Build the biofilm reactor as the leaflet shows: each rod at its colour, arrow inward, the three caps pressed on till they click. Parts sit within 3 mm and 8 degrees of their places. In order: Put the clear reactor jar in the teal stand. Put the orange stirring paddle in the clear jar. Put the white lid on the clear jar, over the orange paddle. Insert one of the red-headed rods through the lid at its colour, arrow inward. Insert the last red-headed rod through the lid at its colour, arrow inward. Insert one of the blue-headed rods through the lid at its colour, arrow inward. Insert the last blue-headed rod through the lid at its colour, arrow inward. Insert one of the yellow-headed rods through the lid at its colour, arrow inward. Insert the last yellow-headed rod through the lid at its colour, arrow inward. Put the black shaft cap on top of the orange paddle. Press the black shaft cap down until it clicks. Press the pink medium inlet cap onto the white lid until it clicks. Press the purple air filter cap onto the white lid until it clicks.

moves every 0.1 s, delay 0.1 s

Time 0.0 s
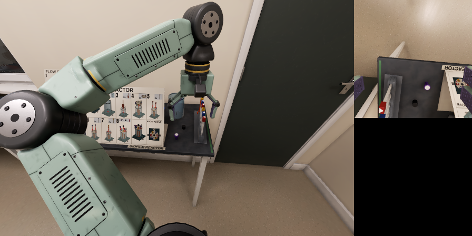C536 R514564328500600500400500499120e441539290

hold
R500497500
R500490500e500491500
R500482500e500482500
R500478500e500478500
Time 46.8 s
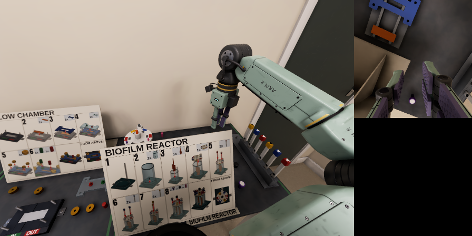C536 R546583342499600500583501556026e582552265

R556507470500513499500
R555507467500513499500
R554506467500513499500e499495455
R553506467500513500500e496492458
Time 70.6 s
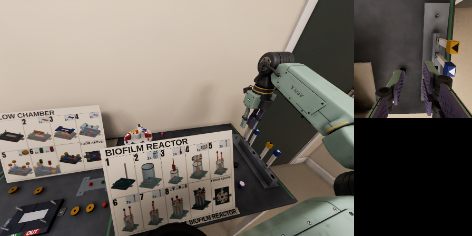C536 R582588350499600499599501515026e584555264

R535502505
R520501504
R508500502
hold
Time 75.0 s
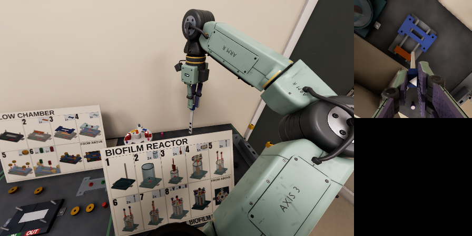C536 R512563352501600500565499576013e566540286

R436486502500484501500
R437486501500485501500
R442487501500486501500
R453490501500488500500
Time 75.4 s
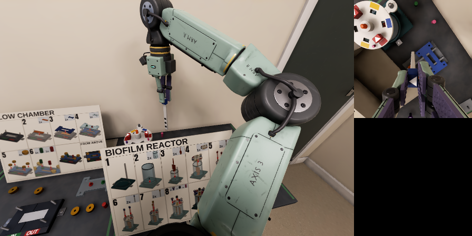C536 R485557352500600500545500589013e550535299

R468493501500491500500
R481496500501495501500
R491498500501498501500
hold
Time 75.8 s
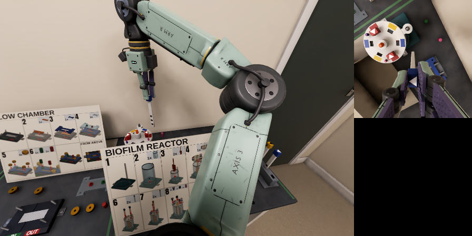C536 R472554352500600500535500594013e539533305

hold
hold
hold
R496500497
R491500493499499500500
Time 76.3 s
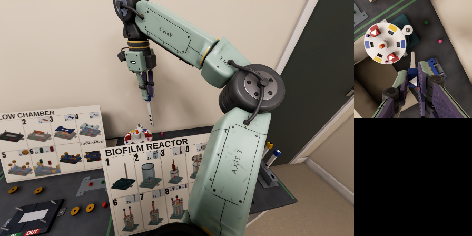C536 R472554352500600500534500594013e538533305

R483500489499498500500e492502506
R479500486500498500500e490503507
R481501487500498500500
R487501491
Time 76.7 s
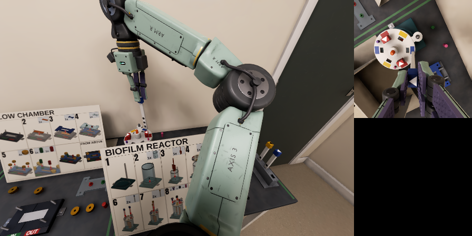C536 R465554347500600500532500595013e536533307

R494503495
R498506498
R500508500
R500508501
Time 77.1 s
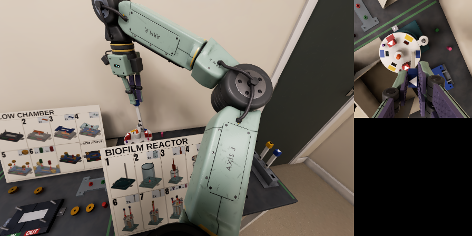C536 R462556345500600500531500595013e535533307

hold
R500501500
hold
R500500500
R500501500
R500506500
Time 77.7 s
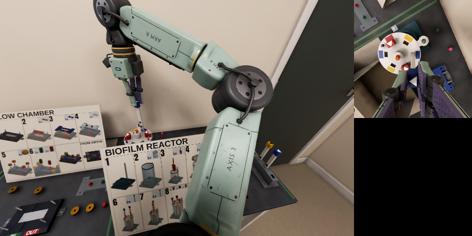C536 R462557345500600500532500595013e535534308

R500513500
R500523500
R500532500
R500541500
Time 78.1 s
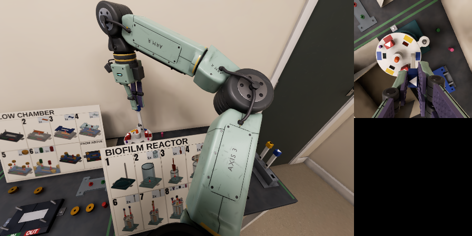C536 R462563345500600500532500595013e537536308

R500546500
R500544500
R500537500
R500525500
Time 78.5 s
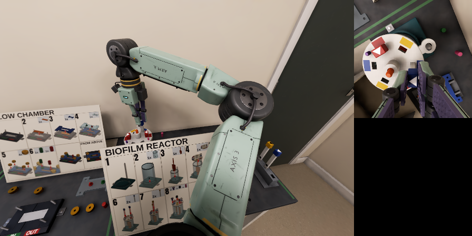C536 R462582345500600500532500595013e542544311

R500515500500500500510
R500507500500500500506
hold
hold
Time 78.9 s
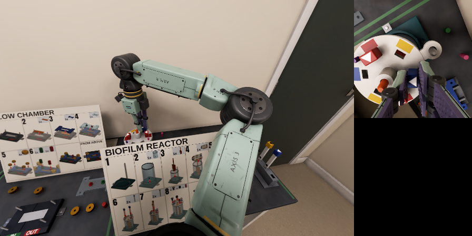C536 R462589345500600500531500595018e544547312

R500500500
hold
hold
hold
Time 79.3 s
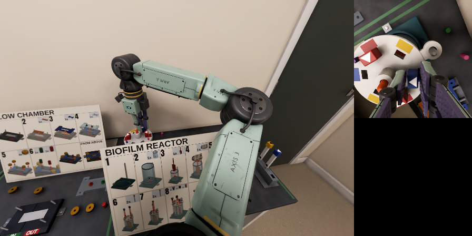C536 R462590345500600500532500595019e544547312

hold
R500494500
R501488500
R506486500500501500500
